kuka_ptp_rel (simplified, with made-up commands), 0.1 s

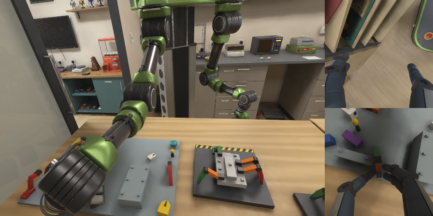R joints 37 54 45 -43 -103 -132, 503 -652 890, -43 19 -88, 26 96 9, 16, tips 0 -17 146, 12 16 147, -12 16 147. L joints 0 -25 117 0 -107 0, 330 220 648, 42 0 -91, -91 0 -42, 126, tips 0 75 145, 12 -74 147, -12 -74 147. Torso joints 522. Base. Camera 841 -559 1312, -80 35 -48, 44 89 -8

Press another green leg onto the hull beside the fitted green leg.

R: PTP_REL {A1 0.04, A2 0.08, A3 -0.29, A4 0.03, A5 0.18, A6 0.12}
R: GRIP(0.0)
R: SET_thumb({thumb_x 0.0, thumb_y 2.6, thumb_z 0.5})
R: SET_index({index_x 0.0, index_y -2.3, index_z 0.0})
R: SET_middle({middle_x 0.0, middle_y -3.1, middle_z 0.1})
